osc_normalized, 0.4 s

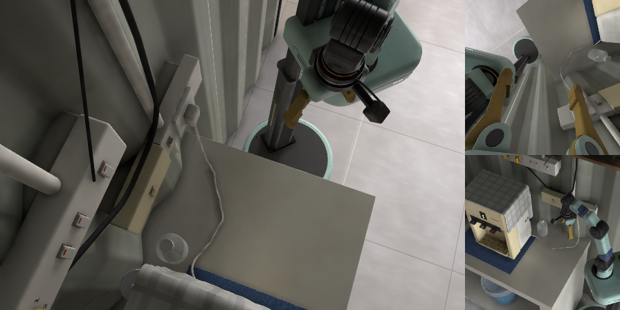R 197 -201 478, 0 0 -100, 0 -100 0, 100. Camera 398 -455 1097, -28 12 -95, 42 91 -1

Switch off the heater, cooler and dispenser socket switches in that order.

[-0.001, 0.000, -0.259, 0.000, 0.000, 0.000, -1.00]
